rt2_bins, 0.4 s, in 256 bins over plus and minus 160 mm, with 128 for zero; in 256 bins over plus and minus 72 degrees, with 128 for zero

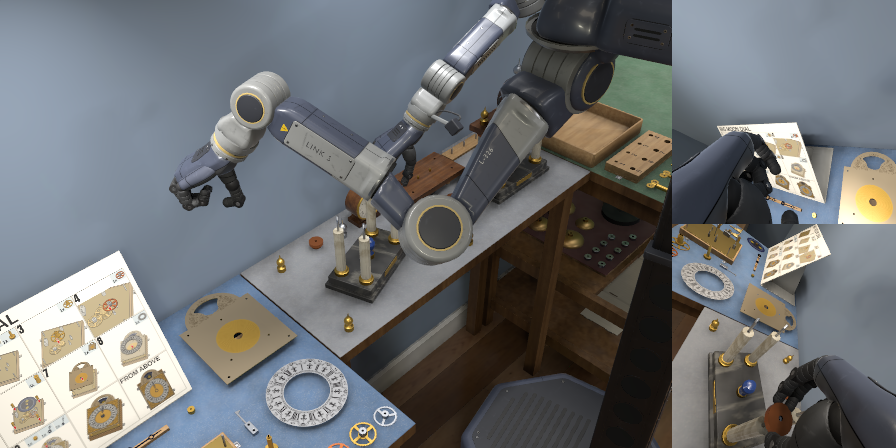R 442 115 1015, 3 -2 -100, 53 85 0, 27, tips 15 25 124, 24 67 125, 6 67 125, -10 42 56, -22 41 51. L 513 546 1210, 0 0 -100, -87 -49 0, 25, tips 16 -19 107, 16 -74 108, 6 -43 74, -10 -40 66, -21 -39 60. Base. Camera -210 1108 1889, 49 -60 -63, -80 -59 -7

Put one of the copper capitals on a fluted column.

0 129 128 111 128 128 128 222 128 128 128 128 128 128 128 128 128 128 128 128 128 128 128 128 128 128 128 128 128 188 128 128 128 128 128 128 128 128 128 128 128 128 128 128 128 128 128 128
